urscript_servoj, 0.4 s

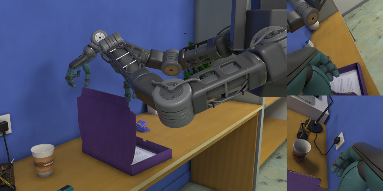R joints 61 27 -31 65 54 -78 -15, 720 -264 1074, -1 -1 -100, 87 49 -1, 40, tips 15 19 124, 24 74 126, 6 74 125, -10 40 66. L joints 64 20 -57 91 93 -89 -49, 467 -25 1077, 0 0 -100, 40 92 0, 40, tips 15 -19 125, 23 -74 125, 6 -74 125, -10 -40 67. Torso joints 400. Base. Camera 368 1159 1374, 5 -97 -24, -100 -5 -1
servoj([1.0621, 0.4798, -0.5370, 1.1311, 0.9356, -1.3584, -0.2654]) # right
rq_move(149) # right
set_thumb([0.015, 0.019, 0.124]) # right
set_index([0.024, 0.074, 0.126]) # right
set_middle([0.006, 0.074, 0.125]) # right
set_ring([-0.010, 0.040, 0.066]) # right
servoj([1.1164, 0.3442, -0.9873, 1.5945, 1.6297, -1.5523, -0.8534]) # left
rq_move(149) # left
set_thumb([0.015, -0.019, 0.125]) # left
set_index([0.023, -0.074, 0.125]) # left
set_middle([0.006, -0.074, 0.125]) # left
set_ring([-0.010, -0.040, 0.067]) # left
set_torso([0.400])
set_base([0.000, 0.000, 0.0000])

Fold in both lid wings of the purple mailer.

servoj([0.9760, 0.4778, -0.5384, 1.1189, 0.9184, -1.2663, -0.2853]) # right
set_thumb([0.015, 0.019, 0.125]) # right
set_index([0.024, 0.075, 0.126]) # right
servoj([1.0369, 0.3469, -1.0263, 1.5671, 1.5731, -1.4920, -0.9283]) # left
rq_move(148) # left
set_index([0.023, -0.075, 0.125]) # left
set_base([0.000, 0.000, -0.0001])
